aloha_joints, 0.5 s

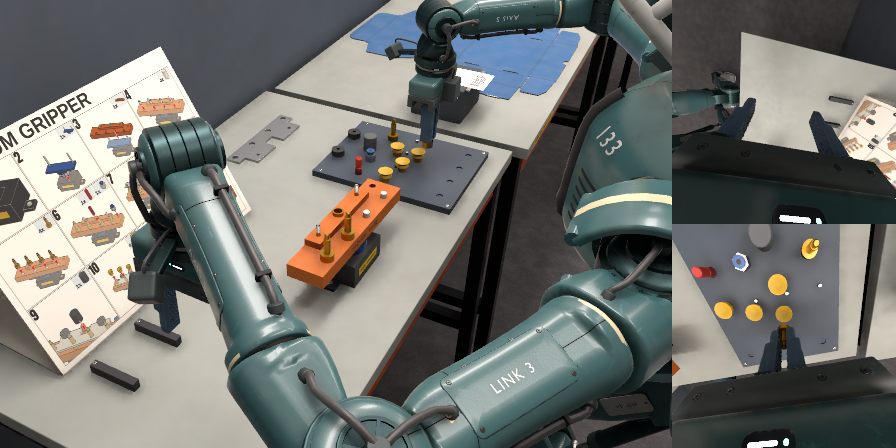R joints 89 63 -90 105 -91 89 -138, 447 -311 65, 0 0 -100, 0 -100 0, 9. L joints 90 67 -72 102 93 -108 -56, 435 362 172, 1 2 -100, 100 -2 1, 76. Torso joints 256. Base. Camera 75 758 699, 37 -71 -60, -89 -46 0
[1.569, 1.170, -1.249, 1.775, 1.617, -1.884, -0.981, 0.69, 1.551, 1.095, -1.567, 1.825, -1.584, 1.560, -2.414, 0.08, 0.256, 0.000, 0.000, 0.000]

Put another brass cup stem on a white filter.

[1.569, 1.170, -1.248, 1.775, 1.618, -1.884, -0.982, 0.69, 1.612, 0.806, -1.549, 1.870, -1.527, 1.612, -2.079, 0.00, 0.256, 0.000, 0.000, 0.000]
